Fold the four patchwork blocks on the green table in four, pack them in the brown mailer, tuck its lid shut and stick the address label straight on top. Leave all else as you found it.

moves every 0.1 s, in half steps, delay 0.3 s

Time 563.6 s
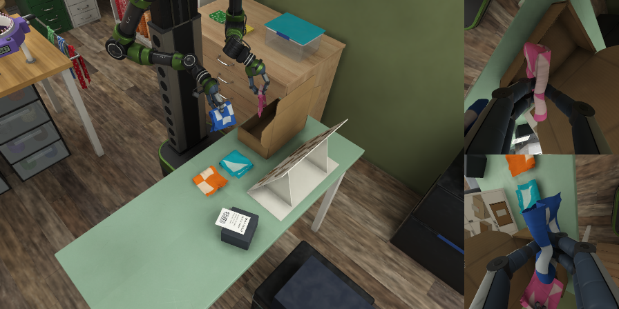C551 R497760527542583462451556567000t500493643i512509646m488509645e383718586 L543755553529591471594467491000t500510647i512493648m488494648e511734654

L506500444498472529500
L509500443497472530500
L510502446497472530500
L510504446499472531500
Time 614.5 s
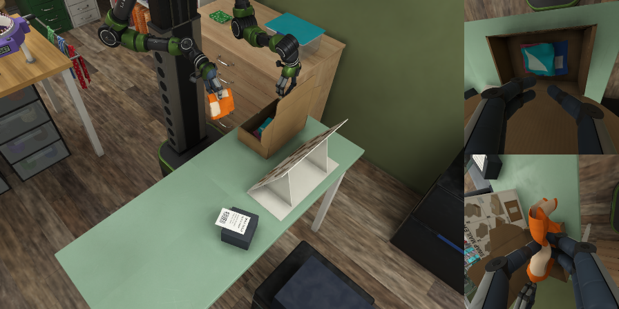C551 R495739528541583462451556567000t500492643i512509645m488507645e380701583 L569751549486596476577526558016t500517645i512484647m488484647e522714626

R499464502e500452500 L499464502e498452503
hold
hold
hold
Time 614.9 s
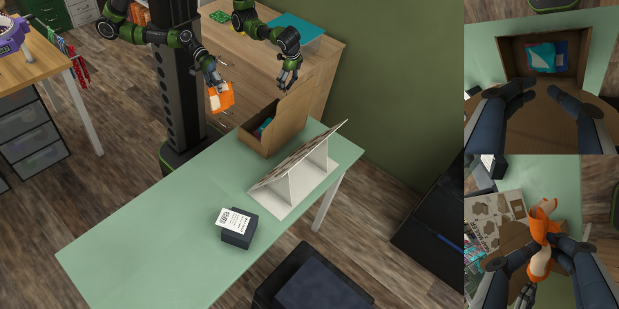C551 R495731528541582461451556567000t500492643i512509645m488507645e380692583 L569743550486596476577526558016t500517645i512484647m488484647e522705626

hold
R510500506503502499500 L505496512496494503500
R519502511506506501500 L511496522493488505500t500501500i500499500m500499500
R535504515511512501500 L522496535489482508500
R545508518514516503500 L528496543484476507500t500502500m500498500
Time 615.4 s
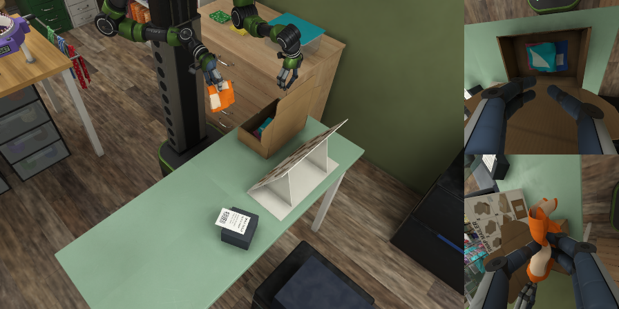C551 R495730528541582461451556567000t500492643i512509645m488507645e380688583 L569741549486596476577526558016t500517645i512484647m488484647e522702626

R553508520519518504500 L530496549482472511500i500499500
R556510522519520504500 L531498552482470511500i500499500
R558508523519520504500 L530496549482470513500i500499500m500499500
R556510522519520504500 L528496548481470510500t500501500i500498500m500499500
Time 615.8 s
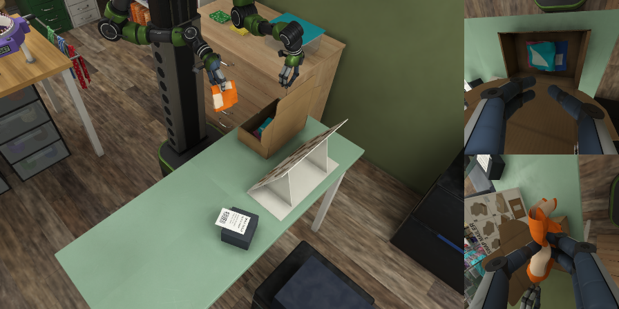C551 R499730529539584463454552572000t500492643i512509645m488507645e385692578 L572741553485594470571532563018t500518645i512483647m488483647e522702630

R555510521519520504500 L527496545481470510500m500499500
R556512520519518504500 L526496544481470510500t500502500m500498500
R556512520519518504500 L525498541482470511500i500499500
R556512518519520504500 L524498539482470513500i500499500
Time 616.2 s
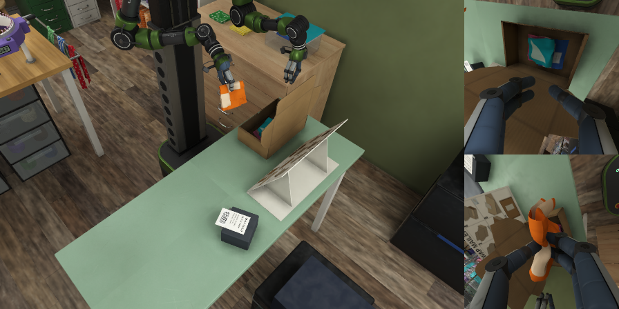C551 R508732532534589468461544581000t500492643i512509645m488507645e397698573 L577741561485589458558542569020t500519645i512482647m488482647e520704636

R556512518520520502500 L523498536483470514500m500499500
R555512517520522502500 L523498533486470517500t500501500i500499500m500499500
R555512517519522499500 L524498532488472518500i500499500
R556512515519522499500 L525498530488472521500t500501500i500498500m500499500
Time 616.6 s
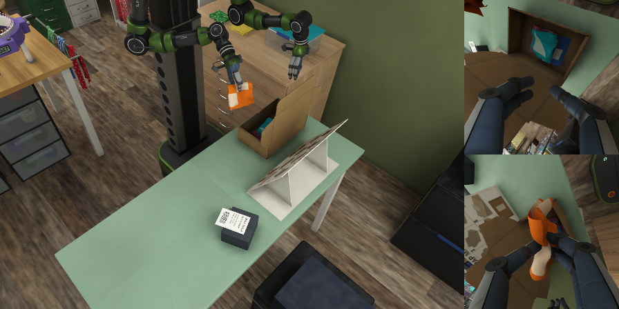C551 R517735535529592474469534589000t500492643i512509645m488507645e410702571 L581740567488584447543553573024t500521645i512480647m488480647e518704640

R556514515519522499500 L528498527488472521500t500501500m500499500
R556514515519522499500 L529498526490472522500t500502500m500498500
R555514512519522499500 L533500523490472522500t500501500
R555514512519522499500 L534500521490472522500t500501500i500499500
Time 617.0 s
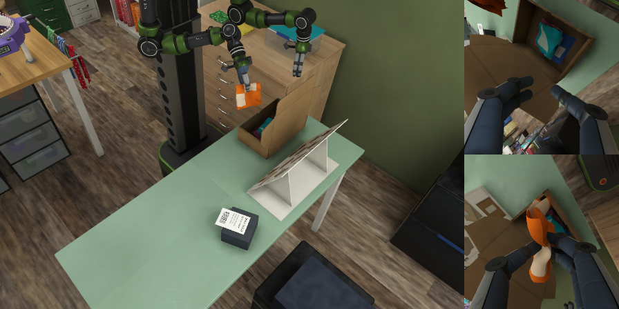C551 R526737538526595481481525595000t500492643i512509645m488507645e423704570 L585740572489578439526562574026t500522645i512479647m488479647e518704642

R555516512521524500500 L534500517490472522500
R555516512521524500500 L535498515490472522500t500501500i500499500m500499500
R555516512520524497500 L534498512490472522500t500501500i500499500
R553516511520522497500 L534498510490472522500t500502500i500498500m500499500
